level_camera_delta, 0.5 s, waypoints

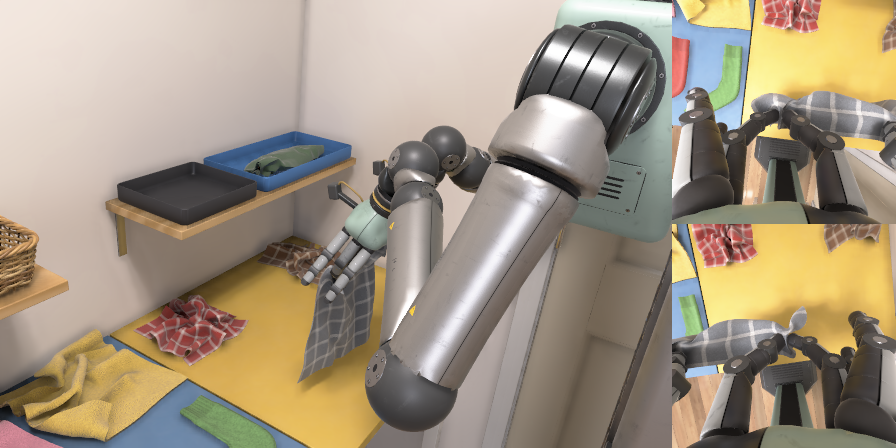R 122 470 995, -34 90 27, 61 -1 79, 0, tips 0 -7 146, 23 78 145, 0 11 147, -23 78 145. L 49 471 873, -39 90 21, 47 0 88, 0, tips 0 6 145, 23 -88 141, 0 -12 148, -23 -78 145. Base. Camera 1549, 3 41 91, 100 -8 0

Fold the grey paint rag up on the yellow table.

R497512503497500497500t500512494i500500500m500483492r500499500 L495512503498500497499t500488494i500500500m500518492r500501500 B500500500
